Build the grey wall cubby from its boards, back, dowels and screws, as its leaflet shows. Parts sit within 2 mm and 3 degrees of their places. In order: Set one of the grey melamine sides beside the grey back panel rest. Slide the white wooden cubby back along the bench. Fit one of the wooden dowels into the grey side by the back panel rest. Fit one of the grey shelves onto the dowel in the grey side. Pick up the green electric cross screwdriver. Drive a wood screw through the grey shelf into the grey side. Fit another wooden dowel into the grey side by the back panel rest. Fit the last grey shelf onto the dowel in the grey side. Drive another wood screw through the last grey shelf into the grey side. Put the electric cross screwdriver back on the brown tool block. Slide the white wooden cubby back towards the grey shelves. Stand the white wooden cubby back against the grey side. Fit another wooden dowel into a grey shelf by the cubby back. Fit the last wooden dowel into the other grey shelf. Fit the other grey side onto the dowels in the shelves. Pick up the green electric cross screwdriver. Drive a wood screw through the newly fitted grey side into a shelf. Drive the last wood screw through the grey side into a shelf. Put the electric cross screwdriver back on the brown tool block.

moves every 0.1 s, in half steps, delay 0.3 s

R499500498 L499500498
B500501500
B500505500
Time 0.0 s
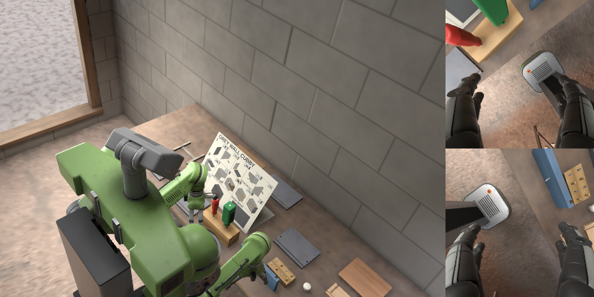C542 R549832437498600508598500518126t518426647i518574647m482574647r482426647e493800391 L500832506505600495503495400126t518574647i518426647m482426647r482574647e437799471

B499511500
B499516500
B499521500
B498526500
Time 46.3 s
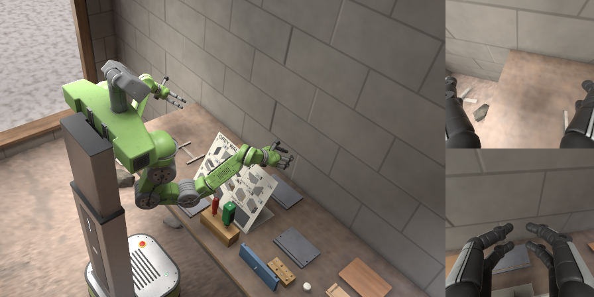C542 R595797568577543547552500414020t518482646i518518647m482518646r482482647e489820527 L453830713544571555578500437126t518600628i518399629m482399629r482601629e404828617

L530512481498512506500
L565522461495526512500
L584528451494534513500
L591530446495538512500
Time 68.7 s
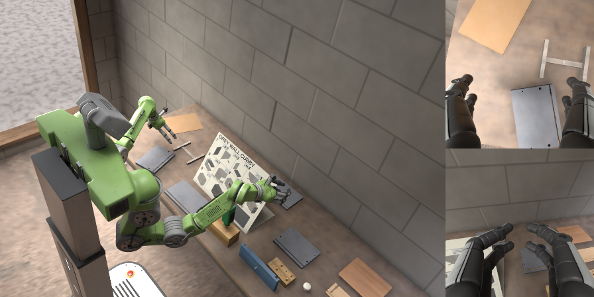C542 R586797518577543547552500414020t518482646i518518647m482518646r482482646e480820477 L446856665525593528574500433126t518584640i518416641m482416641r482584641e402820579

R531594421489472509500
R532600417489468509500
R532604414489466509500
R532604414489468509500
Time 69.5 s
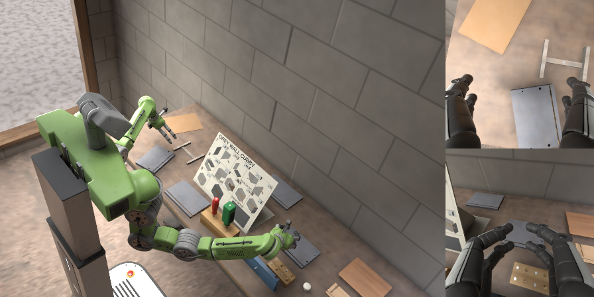C542 R598835489548558565582498442020t518482646i518518647m482518646r482482646e493822464 L446856665525593528574500433126t518584640i518416641m482416641r482584641e402820579

R522574440493476505500
R512542465495486503500
Re510516495
Re496526505 Le502498501
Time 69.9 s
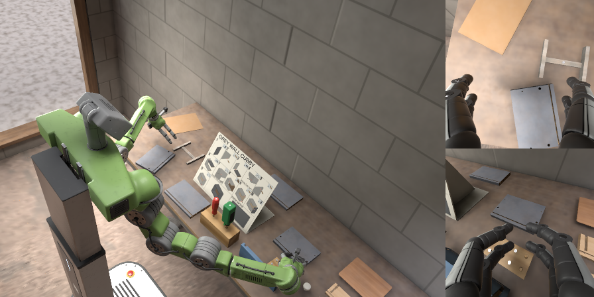C542 R604856472529563572593500463020t518482646i518518647m482518646r482482646e510816453 L446856665525593528574500433126t518584640i518416641m482416641r482584641e402820579

hold
hold
hold
hold
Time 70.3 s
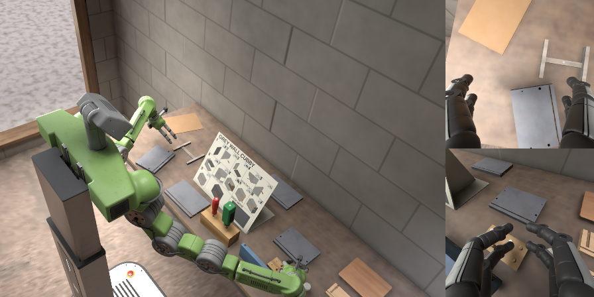C542 R605860469525564572594500467020t518482646i518518647m482518646r482482646e516815450 L446856665525593528574500433126t518584640i518416641m482416641r482584641e402820579

hold
hold
hold
hold
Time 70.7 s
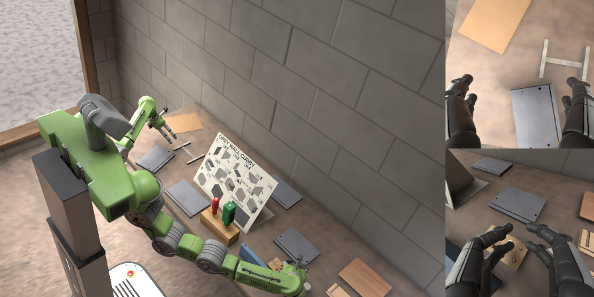C542 R605860469526564572594500466020t518482646i518518647m482518646r482482646e516816450 L446856665525593528574500433126t518584640i518416641m482416641r482584641e402820579

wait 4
R461498524e462522520 Le498494499
R423498550e422546539 Le500496500
R406496564
R411496561
R445498537
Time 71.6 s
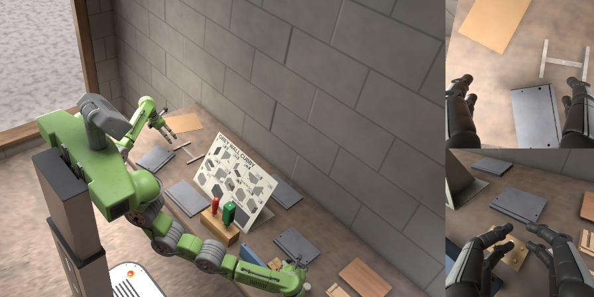C542 R602860471526565572594500466020t518482646i518518647m482518646r482482646e513818451 L446856665525593528574500433126t518584640i518416641m482416641r482584641e402820579

hold
hold
hold
R497498500
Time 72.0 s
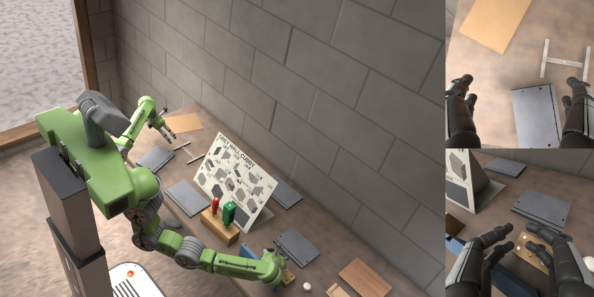C542 R585859482527565571594499466020t518482646i518518647m482518646r482482646e496827459 L446856665525593528574500433126t518584640i518416641m482416641r482584641e402820579

hold
hold
hold
hold
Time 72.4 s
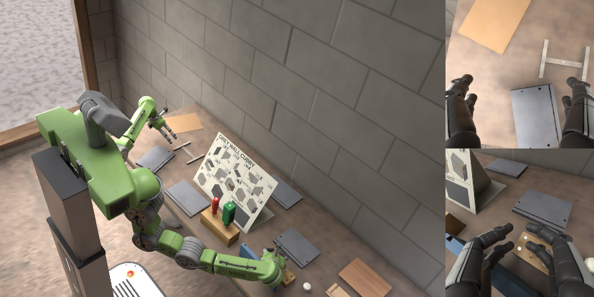C542 R586860482526564572594500466020t518482646i518518647m482518646r482482646e496827459 L446856665525593528574500433126t518584640i518416641m482416641r482584641e402820579

hold
hold
hold
hold
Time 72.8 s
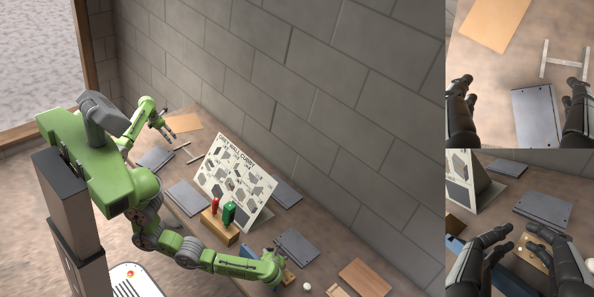C542 R586860483526564572594500466020t518482646i518518647m482518646r482482646e496827459 L446856665525593528574500433126t518584640i518416641m482416641r482584641e402820579

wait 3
R536500473
R576500449
R592500439
R585500441
R551496462
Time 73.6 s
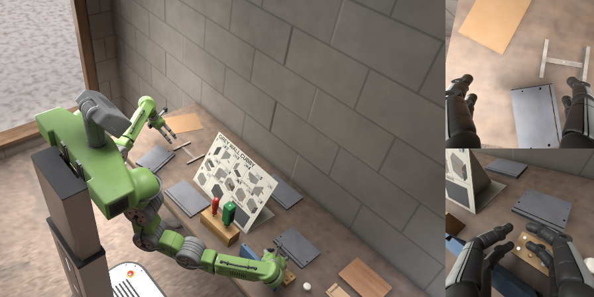C542 R588860481525564572594500467020t518482646i518518647m482518646r482482646e499825458 L446856665525593528574500433126t518584640i518416641m482416641r482584641e402820579

hold
hold
hold
hold
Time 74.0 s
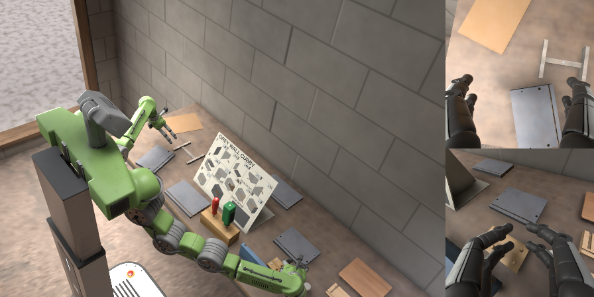C542 R606860470524564573595501467020t518482646i518518647m482518646r482482646e517813450 L447856665525593528574500433126t518584640i518416641m482416641r482584641e402820579

hold
R501500498
hold
hold
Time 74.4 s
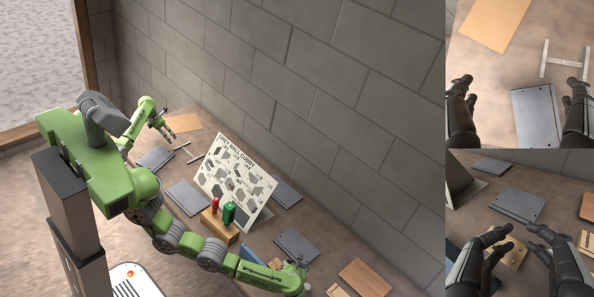C542 R605860470525564572594500467020t518482646i518518647m482518646r482482646e517814450 L446856665525593528574500433126t518584640i518416641m482416641r482584641e402820579

hold
hold
hold
hold
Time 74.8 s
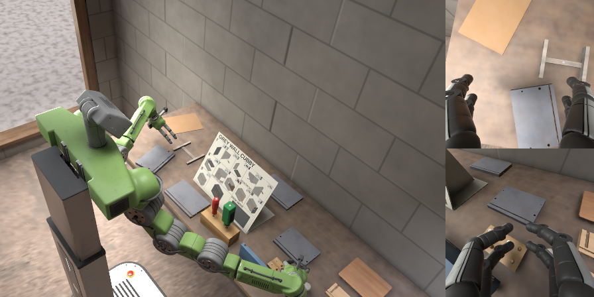C542 R606860469525564572594500466020t518482646i518518647m482518646r482482646e517813450 L446856665525593528574500433126t518584640i518416641m482416641r482584641e402820579

R497498500
hold
R496506502
R497524503
R497538503
R497536500
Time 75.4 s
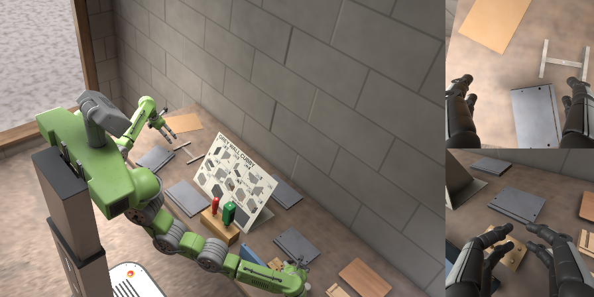C542 R606860469525564572594500466020t518482646i518518647m482518646r482482646e517813450 L446856665525593528574500433126t518584640i518416641m482416641r482584641e402820579

R497526500
hold
R497500500
hold
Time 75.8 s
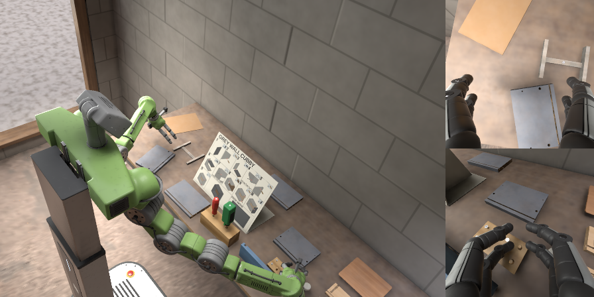C542 R606867470525564572594500467020t518482646i518518647m482518646r482482646e518815450 L446856665525593528574500433126t518584640i518416641m482416641r482584641e402820579

hold
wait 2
R496494502
hold
hold
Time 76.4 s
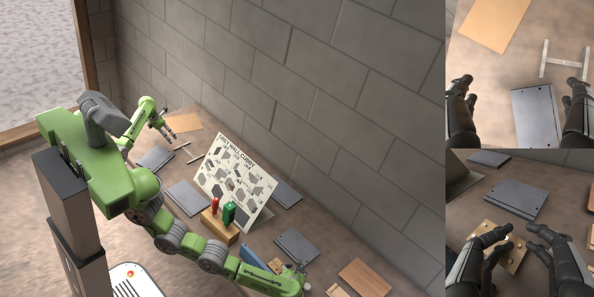C542 R606869470525564572594500467020t518482646i518518647m482518646r482482646e518816450 L446856665525593528574500433126t518584640i518416641m482416641r482584641e402820579

hold
hold
hold
Rt500502500i500497500m500498500r500503500
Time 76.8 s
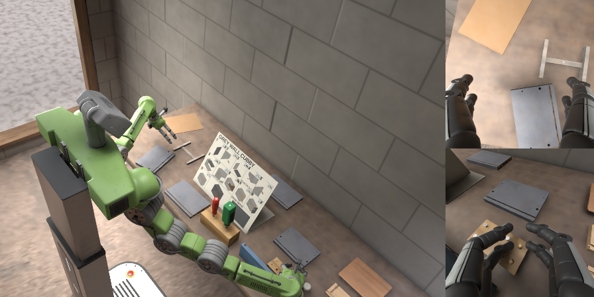C542 R606869470526564572594500466020t518482646i518518647m482518646r482482646e517816450 L446856665525593528574500433126t518584640i518416641m482416641r482584641e402820579

Rt500505500i500495500m500495500r500505500
Ri500495500
Rt500505500i500495500m500495500r500505500
Rt500505500i500495500m500495500r500505500
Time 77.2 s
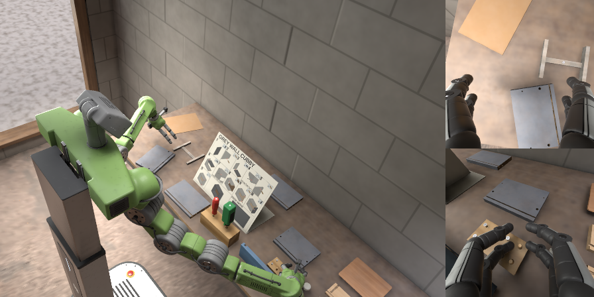C542 R606869470525564572594500466018t518483646i518517647m482517646r482483647e517816450 L446856665525593528574500433126t518584640i518416641m482416641r482584641e402820579

Ri500495500m500495500r500505500
Rt500505500i500494500m500495500r500505500
Rt500505500i500494500m500500499r500501500
Rm500500499
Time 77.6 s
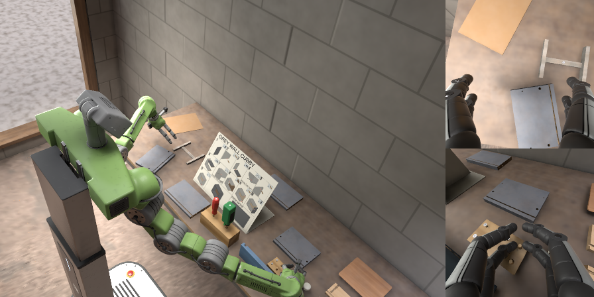C542 R606869470526564572594500466005t518490646i518511647m482511647r482489647e517816450 L446856665525593528574500433126t518584640i518416641m482416641r482584641e402820579

Rt500501499i500496498m500494498r500506498
Rt500501498i500495497m500493498r500507497
Rm500493498
Rt500502499
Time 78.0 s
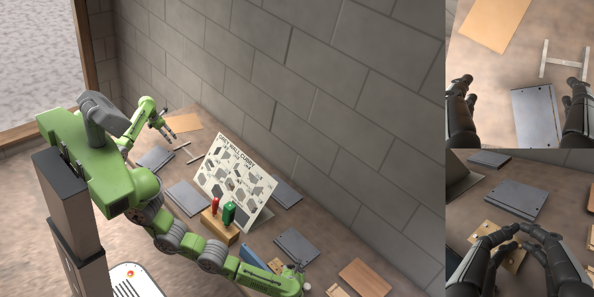C542 R606869470525564572594500466000t518493647i518507648m482511646r482489647e517816450 L446856665525593528574500433126t518584640i518416641m482416641r482584641e402820579

Ri500497498
hold
hold
hold
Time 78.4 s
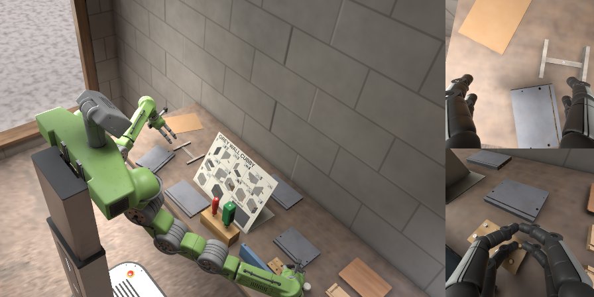C542 R606869470526564572594500466000t518492646i518505646m482510647r482490647e517816450 L446856665525593528574500433126t518584640i518416641m482416641r482584641e402820579

hold
hold
hold
hold
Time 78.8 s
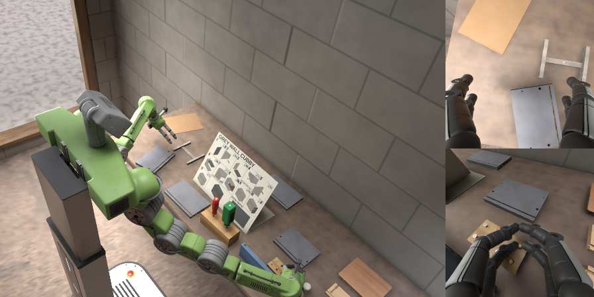C542 R606869470526564572594500466000t518493646i518506646m482510647r482490647e517816450 L446856665525593528574500433126t518584640i518416641m482416641r482584641e402820579

hold
hold
hold
hold
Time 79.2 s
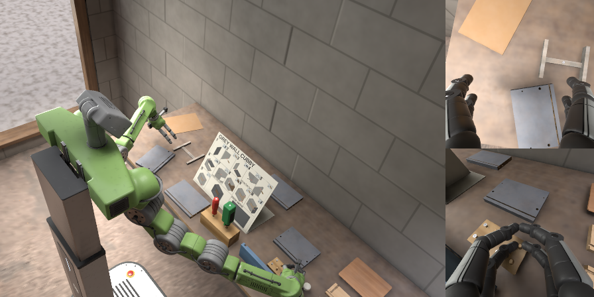C542 R606869470526564572594500466000t518493646i518506646m482510647r482490647e517816450 L446856665525593528574500433126t518584640i518416641m482416641r482584641e402820579

hold
hold
R497478500 L451476511505494497500e486510498
R497458500 L404454523511486494500e468518494
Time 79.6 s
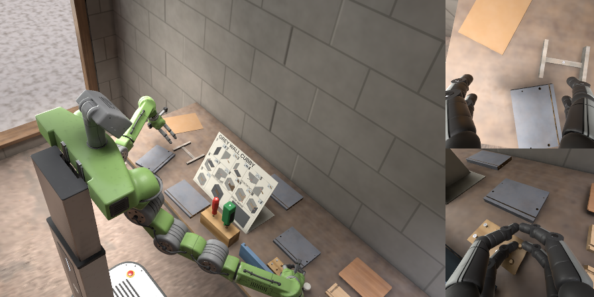C542 R606869470526564572594500466000t518493646i518506646m482510647r482490647e517816450 L446856665525593528574500433126t518584640i518416641m482416641r482584641e402820579

R493444502 L377442526513480490500e461516490
R487438510 L373442525516476490500e462516489
R473436532500494500500 L398454518521474491500e470524480
R457436556500490500500 L431472509522476493500e481530470
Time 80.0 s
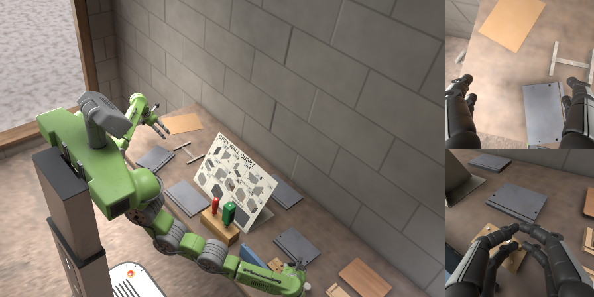C542 R606863470526565572594500466000t518493646i518506646m482510647r482490647e517816450 L433849668526590535578501438126t518584640i518416641m482416641r482584641e398822578

R445432574499488502500 L454480505522478490500
R435428581500488503500 L459478505520478489500
R430428588500488503500 L441464510519480487500
R426430592502488501500 L428454517517482486500
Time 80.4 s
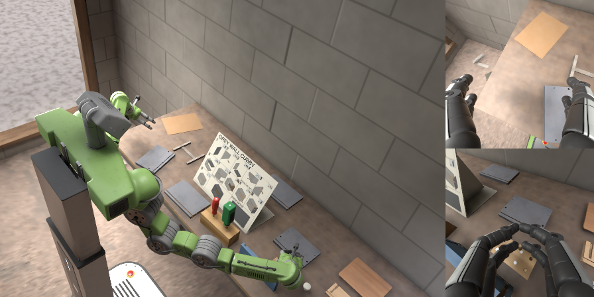C542 R599849478523565572595499470000t518493646i518506646m482510647r482490647e512815454 L414840672524581553588503454126t518584640i518416641m482416641r482584641e391827573

R424434595502488501500 L449468514511488491500
R422438597503490503500 L480488504
R422440599503492503500e460508537 L497498500e500498500
R420444603502492501500 L500500500
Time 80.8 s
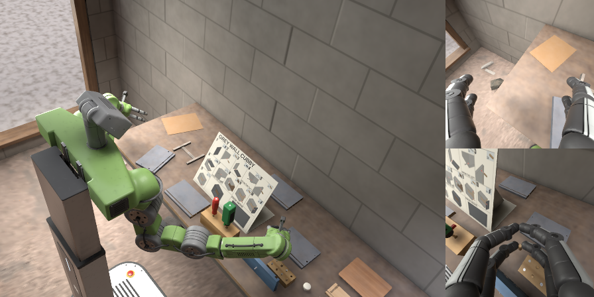C542 R583834497518566573597500477000t518493646i518506646m482510647r482490647e501814463 L401832674524571566594500467126t518584640i518416641m482416641r482584641e388829568

R419450604502492501500
R417454606502492501500
R414460606503494500500
R414464606503494500500
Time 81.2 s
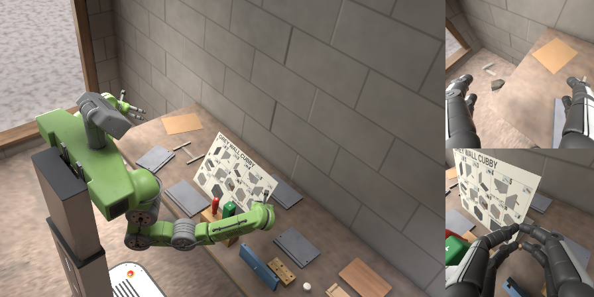C542 R566822519514566574598500481000t518493646i518506646m482510647r482490647e490815471 L401832675523571567595500468126t518584640i518416641m482416641r482584641e388829568

R414472606
R413478607503496500500
R413484607
R413488607503496500500
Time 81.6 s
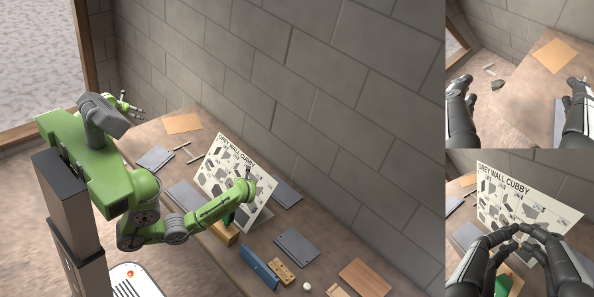C542 R548813542512565575599499485000t518493646i518506646m482510647r482490647e481817478 L400832675523571567595500468126t518584640i518416641m482416641r482584641e388829568

R413494604504496498500
R414502603
R416508604503496500500
R417514603503496500500
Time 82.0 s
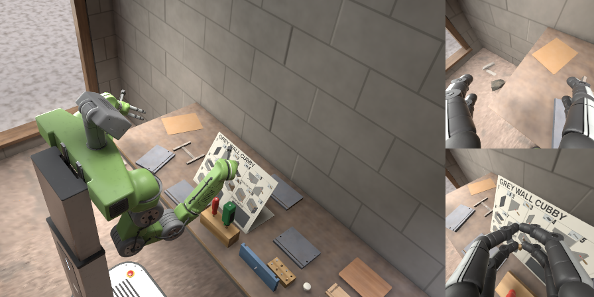C542 R529810566511564576599499486000t518493646i518506646m482510647r482490647e474820485 L401832675523571567595500468126t518584640i518416641m482416641r482584641e388829568

R417520600504496498500
R418526598504494498500
R419532597503494500500
R422538594501494498500
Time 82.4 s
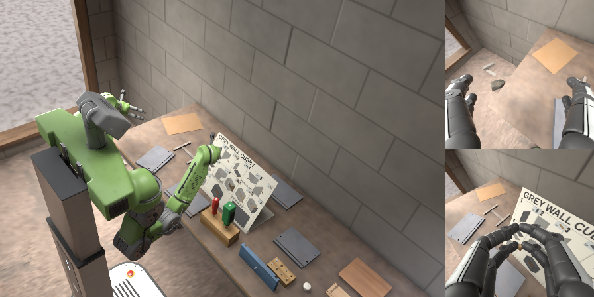C542 R511813589510563577599498488000t518493646i518506646m482510647r482490647e469822492 L401832675523571567595500468126t518584640i518416641m482416641r482584641e388829568

R425544591501494498500
R426548589503492500500
R428552583503492500500
R431556580500492500500
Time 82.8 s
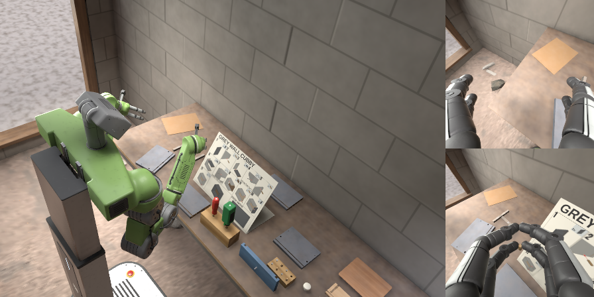C542 R494820610508563577600497493000t518493646i518506646m482510647r482490647e466823501 L400832675523571567595500468126t518584640i518416641m482416641r482584641e388829568

R434560577500490500500
R436564574502488501500
R440568570502488501500
R443568567500488500500
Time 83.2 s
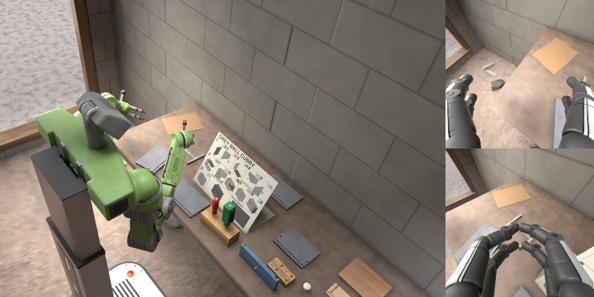C542 R478832628503563577600497498000t518493646i518506646m482510647r482490647e462824510 L400832675523571567595500468126t518584640i518416641m482416641r482584641e388829568

R445570564500486500500
R449570559500486503500
R453570555500486503500
R458564546500486503500
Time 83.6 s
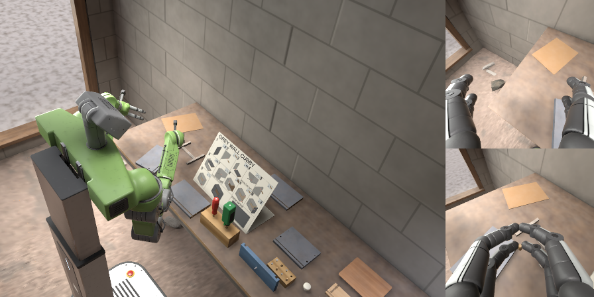C542 R465846644496564577600498508000t518493646i518506646m482510647r482490647e459825520 L400832675523571567595500468126t518584640i518416641m482416641r482584641e388829568

R475540526
R492514506
hold
hold
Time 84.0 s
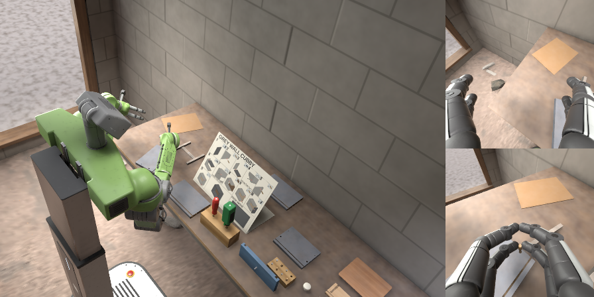C542 R455861656487565575599500517000t518493646i518506646m482510647r482490647e457823530 L400832675523571567595500468126t518584640i518416641m482416641r482584641e388829568

hold
hold
hold
hold
